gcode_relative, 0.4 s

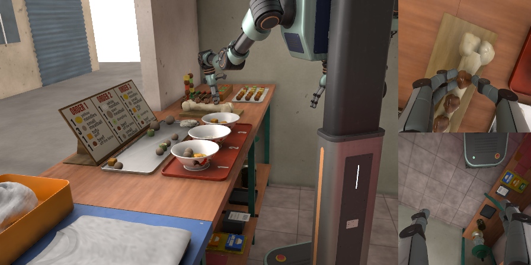R 389 -223 917, 0 0 -100, 0 100 0, 126, tips 0 -75 146, 12 74 147, -12 74 147. L 633 279 928, -5 -17 -98, -96 28 0, 24, tips 0 21 145, 12 -20 147, -12 -20 146. Base. Camera -1089 731 1380, 92 -19 -33, -22 -97 -5

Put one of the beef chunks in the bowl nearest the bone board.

T2 G91 G1 X-0.8 Y0.4 Z3.2 A0.0 B0.0 C0.0 S6.7
T2 M100 (thumb) 0.0 -4.0 -0.9
T2 M100 (index) 0.0 3.1 -0.8
T2 M100 (middle) 0.0 3.8 -1.0
